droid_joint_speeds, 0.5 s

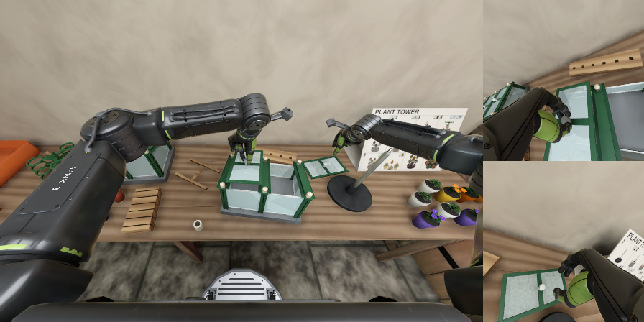R joints 92 52 -115 69 67 -43 60, 623 -430 135, -1 2 -100, 91 -41 -1, 29, tips 15 25 125, 24 69 125, 6 69 125, -10 40 66, -21 39 60. L joints 88 10 -86 91 66 -98 98, 478 -22 230, -25 -6 -97, -90 -34 26, 8, tips 15 -34 124, 23 -56 126, 6 -59 125, -10 -43 56, -22 -42 51. Torso joints 444. Base. Head 0 49. Camera 103 -3 650, 66 0 -75, 0 -100 0

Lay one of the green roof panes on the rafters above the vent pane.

[0.00, 0.00, 0.00, 0.00, 0.00, 0.00, 0.00, 0.70, 0.000, 0.000, 0.000, 0.000, 0.000, 0.000, 0.000, 0.000, 0.000, 0.000, 0.000, 0.000, 0.000, 0.000, 0.000, -0.06, 0.00, -0.01, -0.05, 0.00, 0.04, -0.02, 1.00, 0.000, 0.000, 0.000, 0.000, 0.000, 0.000, 0.000, 0.000, 0.000, 0.000, 0.000, 0.000, 0.000, 0.000, 0.000, 0.000, 0.000, 0.000, 0.000, 0.00, 0.00]
